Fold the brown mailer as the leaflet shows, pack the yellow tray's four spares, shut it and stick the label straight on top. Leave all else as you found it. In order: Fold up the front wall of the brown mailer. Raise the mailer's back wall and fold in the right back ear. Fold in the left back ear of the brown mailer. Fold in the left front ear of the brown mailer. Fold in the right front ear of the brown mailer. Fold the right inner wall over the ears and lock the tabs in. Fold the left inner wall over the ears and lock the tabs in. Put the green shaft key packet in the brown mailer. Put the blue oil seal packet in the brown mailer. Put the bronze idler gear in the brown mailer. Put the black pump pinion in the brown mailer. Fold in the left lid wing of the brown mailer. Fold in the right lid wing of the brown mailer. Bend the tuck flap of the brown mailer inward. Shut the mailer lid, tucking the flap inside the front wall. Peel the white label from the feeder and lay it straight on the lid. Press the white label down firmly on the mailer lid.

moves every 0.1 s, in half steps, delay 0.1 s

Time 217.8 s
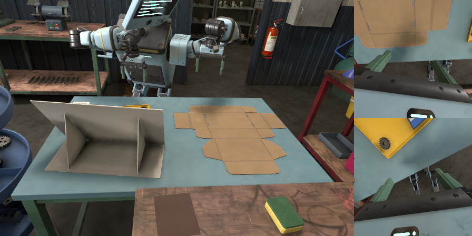C532 R451625536501600500402501519110e376580557 L548605523500600500402500519110e586570587

hold
R500496500 L500496500
R500488500e502506496 L500488500e498484504
R500476500e503506494 L501476501e498468507
R500466500e504494499 L500466503e497458508
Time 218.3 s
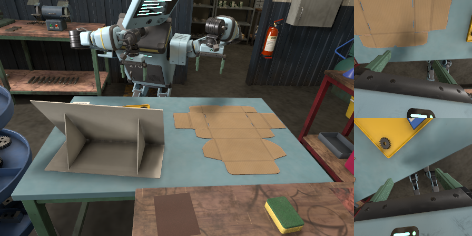C532 R451623536501600500402500518110e376581556 L548603523500600500402500519110e585569587

R500458500e506484500 L499458501e494452508
R500450500499500501500e507480502 L500450500e493448507
R500454500e507476502 L500454500e495450507
R500458500e504474502 L500458500499500501500e495452507
